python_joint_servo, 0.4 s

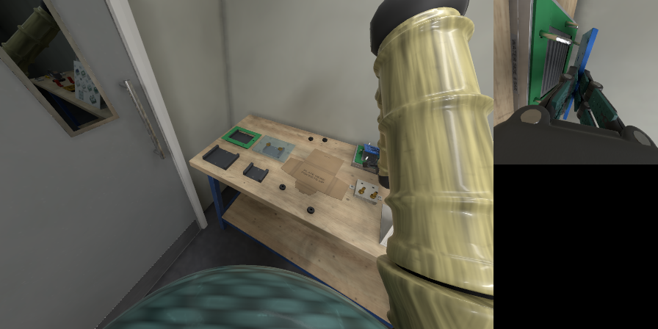R joints 127 2 -35 121 -2 62 118, 725 -609 95, 83 -48 -28, 24 -14 96, 7. Torso joints 594. Base. Camera 132 2 597, 72 3 -70, 4 -100 0
arm.servo_j([2.210, 0.029, -0.610, 2.117, -0.030, 1.086, 2.062])
arm.gripper.move(0.007)
torso.move(0.594)
base.move(0.000, 0.000, 0.000)

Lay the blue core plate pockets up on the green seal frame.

arm.servo_j([2.188, 0.030, -0.608, 2.113, -0.018, 1.105, 2.066])
arm.gripper.move(0.000)
